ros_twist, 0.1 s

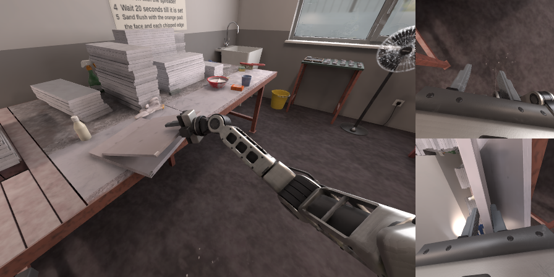R 648 -49 915, 63 70 -34, -23 -25 -94, 25. L 294 253 711, 49 -8 -87, -17 -99 0, 55. Base. Head -18 37. Camera 124 -27 1251, 76 -25 -60, -31 -95 0

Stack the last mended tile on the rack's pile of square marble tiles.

right_twist: {linear: {x: 0.019, y: 0.023, z: 0.175}, angular: {x: -0.21, y: 0.20, z: 0.00}}
right_gripper: {position: 0.000}
left_twist: {linear: {x: 0.000, y: 0.000, z: 0.000}, angular: {x: 0.00, y: 0.00, z: 0.00}}
left_gripper: {position: 0.055}
cmd_vel: {linear: {x: 0.000, y: 0.000}, angular: {z: 0.00}}
head: {pan: 0.00, tilt: 0.00}
